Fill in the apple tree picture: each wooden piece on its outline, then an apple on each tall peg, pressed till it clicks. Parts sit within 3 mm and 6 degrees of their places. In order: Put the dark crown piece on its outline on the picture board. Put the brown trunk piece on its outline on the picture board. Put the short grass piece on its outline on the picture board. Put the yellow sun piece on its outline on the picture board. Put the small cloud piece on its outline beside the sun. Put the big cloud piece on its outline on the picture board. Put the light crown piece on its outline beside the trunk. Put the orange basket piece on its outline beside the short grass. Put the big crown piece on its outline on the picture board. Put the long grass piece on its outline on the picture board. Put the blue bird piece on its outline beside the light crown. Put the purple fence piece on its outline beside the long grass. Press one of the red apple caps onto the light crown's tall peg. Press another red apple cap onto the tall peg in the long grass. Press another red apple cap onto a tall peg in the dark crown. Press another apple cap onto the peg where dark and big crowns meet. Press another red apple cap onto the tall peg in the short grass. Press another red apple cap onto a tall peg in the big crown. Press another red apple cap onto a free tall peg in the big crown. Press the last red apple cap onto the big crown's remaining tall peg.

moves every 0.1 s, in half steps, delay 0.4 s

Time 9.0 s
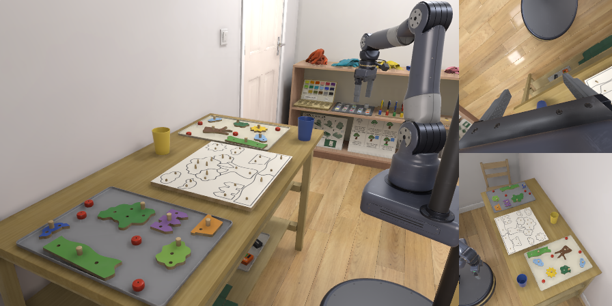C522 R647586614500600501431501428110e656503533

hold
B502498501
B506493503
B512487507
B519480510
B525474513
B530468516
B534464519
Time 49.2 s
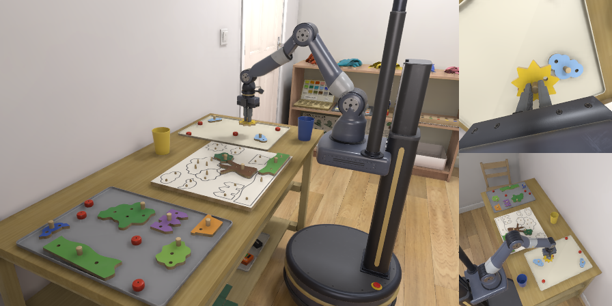C522 R527633679500600501584500445014e588523650

R440498421499422502500
R441498420499422502500
R442500422499422502500
R442498422499422502500
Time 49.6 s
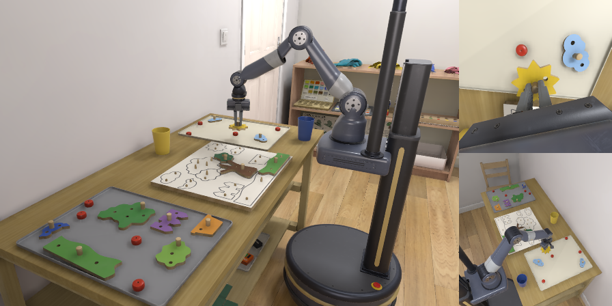C522 R512633660500600501600500509014e580527640

R443500424499424502500
R450504431499432502500
R458512443499442502500
R475526464499462502500
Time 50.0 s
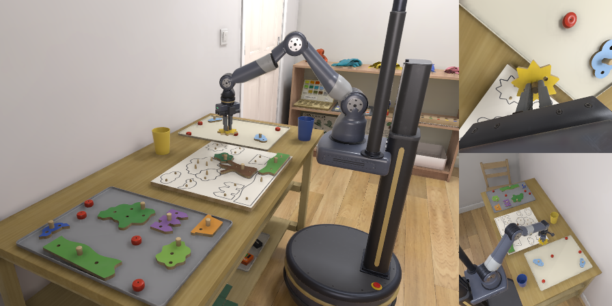C522 R500633644499600500582501557014e574531634

R488538483500482500500
R497532495500494500500
R503520500
R503508503500500503500
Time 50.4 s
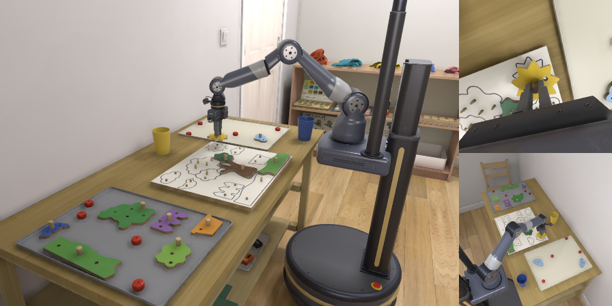C522 R490635631499600500547501589014e567539627

hold
R502498501500500500500
R503498500
hold
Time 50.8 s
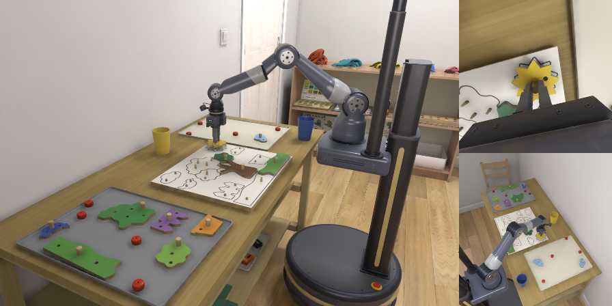C522 R489642629499600500542501591014e564543626

R504500501
R506504502
R503506503
R502508501
R502508501
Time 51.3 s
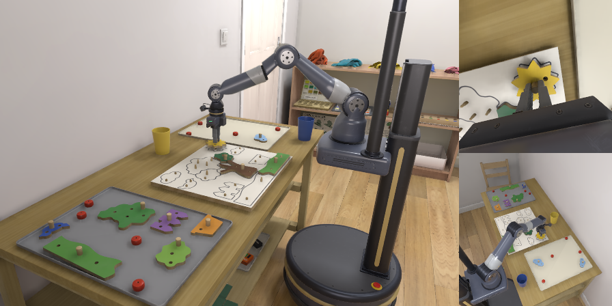C522 R488642629499600500542501591014e564543626

R504508501
R504508501
R502504501
R502500501
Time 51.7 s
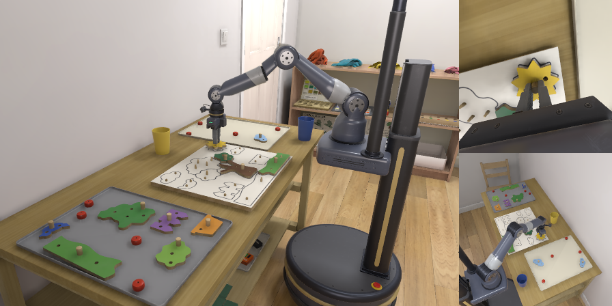C522 R489644629499600500542501591014e563544626

hold
hold
R503500500500500500512
hold
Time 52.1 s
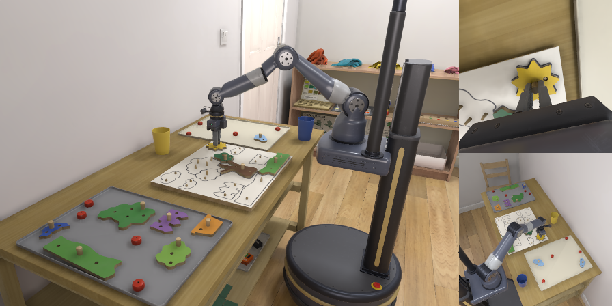C522 R489645629499600500542501591014e563545626

hold
hold
R502492501
R502486501
R502472507
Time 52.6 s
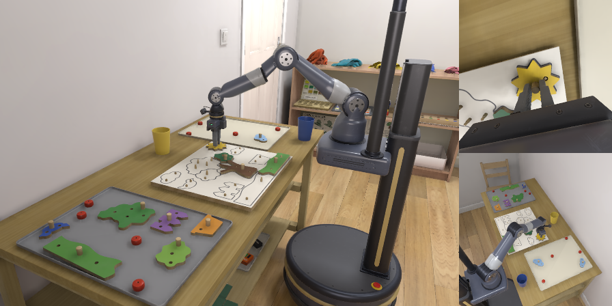C522 R489646629499600500542501591023e563545626

R503456515500502503500
R501452540501506506504
R499464571504510508500
R497478603507516511500
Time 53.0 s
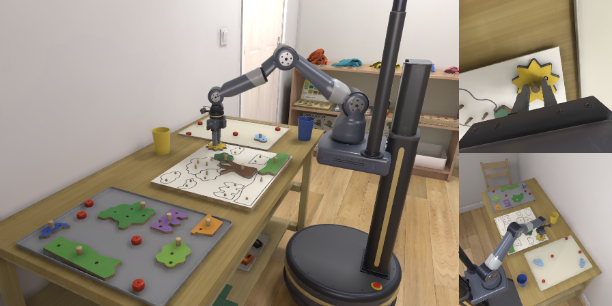C522 R489645629499600500542501591026e563544626

R495490624507518513500
R496496636509520515500
R496498636512520514500
R496498633512520514500
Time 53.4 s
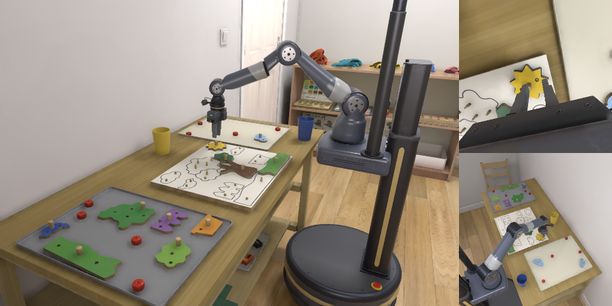C522 R488636638495600501546501589030e566540630

R495498634512520514500
R495500634513520513500
R495498637513520513500
R495498637513520513500
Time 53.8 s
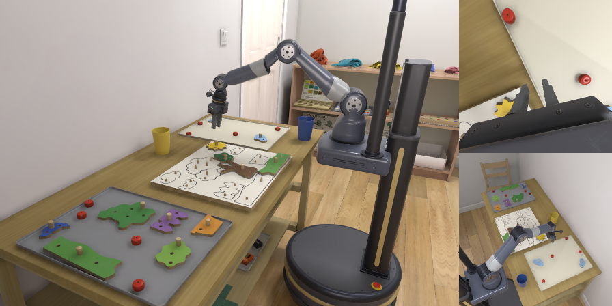C522 R487635666486599509558501581030e569540641

R495498634513520513500
R495500634514520511500
R495500634514520511500
R495506624514518511500
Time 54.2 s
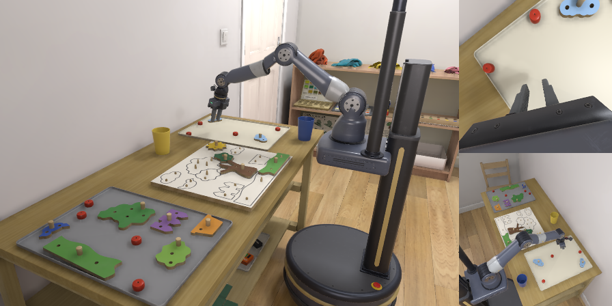C522 R486635696479596520570500572030e569545653

R495518611514516508500
R496526584511514506500
R498524550
R499512520503502503500
